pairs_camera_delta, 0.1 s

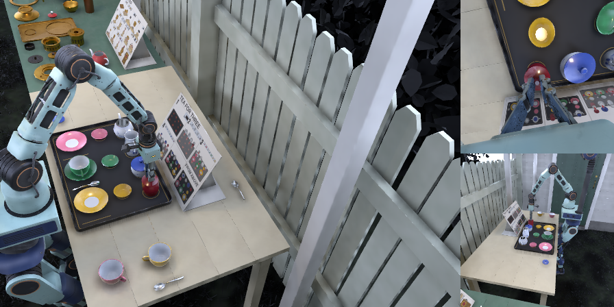R -321 86 1768, -9 70 71, -51 -64 57, 14. Base. Camera 1443, 9 -71 -70

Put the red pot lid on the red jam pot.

position x=+0 y=+1 z=+1 rotation rx=+0.0 ry=+0.1 rz=+0.0 grip=+13 | base forward=+0 left=+0 turn_left=+0.0
